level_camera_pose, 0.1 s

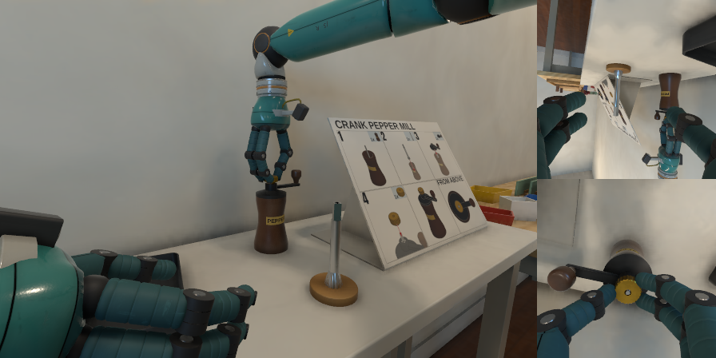R 6 77 509, 0 100 0, -67 0 -74, 18, tips 0 -18 145, 12 17 146, -12 16 146. L -62 122 189, 57 41 71, -78 1 62, 80, tips 0 49 146, 12 -48 147, -12 -48 147. Base. Camera 230, 0 17 99, 100 0 0
R501519377500600500433500426018t500500500i500500500m500500500 L485531297557541571422501562080t500500500i500500500m500500500 B500500500

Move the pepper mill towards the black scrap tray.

R501516377500600500433500426003t500511496i500492497m500493498 Lt500501500
